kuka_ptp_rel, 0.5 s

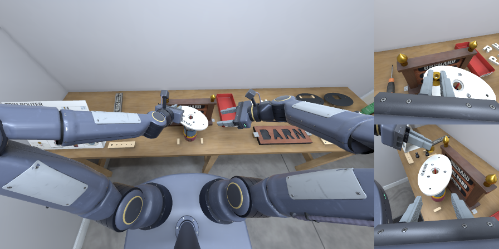R joints 4 -3 -15 124 41 55 69, 371 -181 277, 34 71 -61, 90 -43 0, 60. L joints -16 14 21 133 57 -28 115, 443 18 277, 78 -33 -53, -39 -92 -1, 13. Torso joints 587. Base. Head -3 56. Camera 42 -5 729, 55 -3 -83, -6 -100 0

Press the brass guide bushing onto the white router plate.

R: PTP_REL {A1 -0.05, A2 -0.21, A3 0.08, A4 -0.10, A5 -0.18, A6 0.13, A7 0.37}
L: PTP_REL {A1 -3.32, A2 7.69, A3 1.85, A4 -1.21, A5 -7.70, A6 -2.53, A7 5.95}
L: GRIP(0.2)
SET_torso({t1 -1.4})
